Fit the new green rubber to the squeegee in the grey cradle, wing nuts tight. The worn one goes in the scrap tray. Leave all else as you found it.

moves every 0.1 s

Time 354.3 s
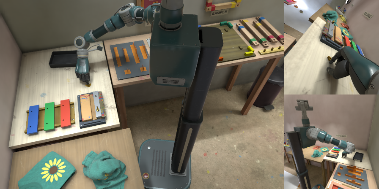C551 R417748485500599488503488401004t516534623i515562626m507544574r490540565l479539559e483665526

Ri500501500
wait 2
R501490499
R501478499t499497502e502487508
R501462498t500500501e504479513
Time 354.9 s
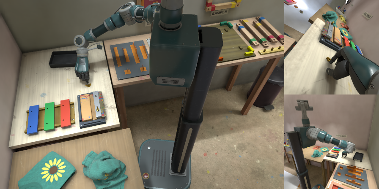C551 R417745485500599488503488401007t515531624i516563626m507544574r490540566l479539559e483663528

R503454495500501500500t500502500e507477515
R508460482501507499500e512481515
R514473466501513499500e515485514
R519488455502518499500
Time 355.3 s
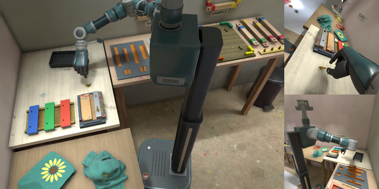C551 R419729478500599489493489401006t515532625i516563626m507544574r490540566l479539559e488655534

R520496452503519499500
R521500451503520498500
R520500451502520499500
R520500453501519499500
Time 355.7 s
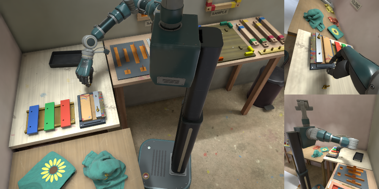C551 R427728459499600494467494406006t515532625i516563626m507544574r490540566l479539559e489652535

R520499455501518499500e493507494
R520500454502518498500e497526489
R520501452503519498500e498540483
R519501453503520499500
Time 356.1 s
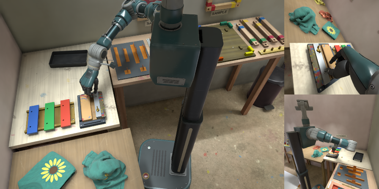C551 R434729441500600497445498417006t515532625i516563626m507544574r490540566l479539559e487661531

R517500455502520500500
R514499462502517500500
R511499472501512500500
R506500484501507500500
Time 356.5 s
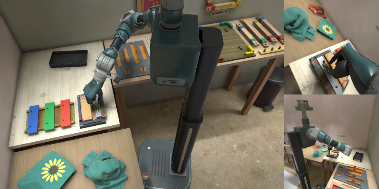C551 R439729427500600500428500431006t515532625i516563626m507544574r490540566l479539559e484674521

hold
R501500498
hold
R501500499
